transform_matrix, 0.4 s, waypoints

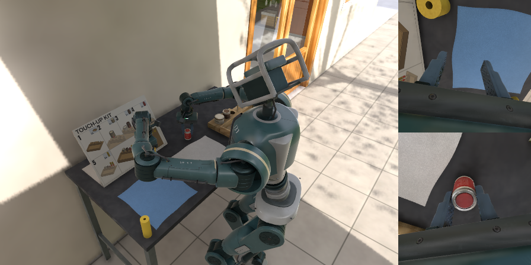R 484 -240 51, 0 1 -100, 92 38 0, 35. L 517 101 140, 0 0 -100, -92 40 0, 57. Base. Camera -103 901 1014, 33 -73 -60, -91 -41 -1
right matrix: -0.385 0.923 0.000 0.484 0.923 0.385 0.005 -0.240 0.005 0.002 -1.000 0.051; gripper: 0.035
left matrix: -0.396 -0.918 0.003 0.517 -0.918 0.396 -0.004 0.101 0.002 -0.004 -1.000 0.140; gripper: 0.057
base: 0.000 0.000 0.000

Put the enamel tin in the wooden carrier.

right matrix: -0.385 0.923 0.001 0.470 0.923 0.385 0.005 -0.257 0.004 0.003 -1.000 0.121; gripper: 0.025
left matrix: -0.395 -0.919 0.002 0.480 -0.919 0.395 -0.006 0.161 0.005 -0.004 -1.000 0.140
